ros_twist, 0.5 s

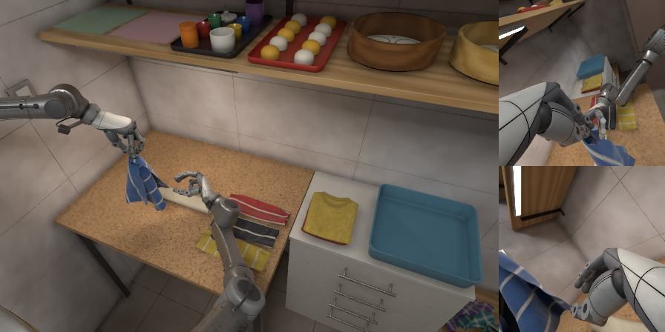R 702 166 990, -26 95 -18, 92 30 27, 25, tips 15 30 134, 26 71 136, 7 71 135, -11 43 71. L 619 226 1195, 1 -12 -99, -50 86 -10, 0, tips 18 -47 134, 28 -54 136, 6 -59 133, -11 -47 60. Base. Camera 136 -431 1806, 64 33 -69, 41 -91 -5

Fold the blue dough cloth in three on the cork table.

right_twist: {linear: {x: -0.004, y: 0.016, z: -0.004}, angular: {x: 0.00, y: 0.00, z: 0.00}}
right_gripper: {position: 0.025}
right_thumb: {thumb_x: 0.000, thumb_y: 0.000, thumb_z: 0.000}
right_index: {index_x: 0.000, index_y: 0.000, index_z: 0.000}
right_middle: {middle_x: 0.000, middle_y: 0.000, middle_z: 0.000}
right_ring: {ring_x: 0.000, ring_y: 0.000, ring_z: 0.000}
left_twist: {linear: {x: 0.000, y: 0.000, z: 0.000}, angular: {x: 0.00, y: 0.00, z: 0.00}}
left_gripper: {position: 0.000}
left_thumb: {thumb_x: 0.000, thumb_y: 0.000, thumb_z: 0.000}
left_index: {index_x: 0.000, index_y: 0.000, index_z: 0.000}
left_middle: {middle_x: 0.000, middle_y: 0.000, middle_z: 0.000}
left_ring: {ring_x: 0.000, ring_y: 0.000, ring_z: 0.000}
cmd_vel: {linear: {x: 0.000, y: 0.000}, angular: {z: 0.000}}
